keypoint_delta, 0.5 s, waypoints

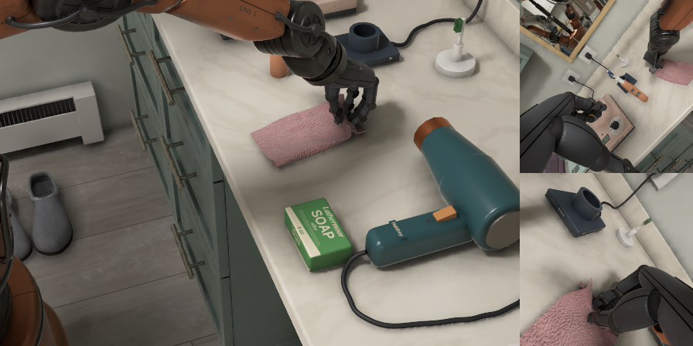R 114 753 899, 0 100 1, 88 0 47, 5, tips 11 27 106, 18 44 106, 3 44 106, -10 39 102. L -194 476 986, 0 100 0, -94 0 -33, 81, tips 13 10 103, 18 -89 104, 3 -89 105, -11 -90 102. Camera 1587, -1 70 72, 100 1 0

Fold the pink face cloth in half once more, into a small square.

R499506499503499501494499497t504526491i499487495m500495497r500500500 L501500500
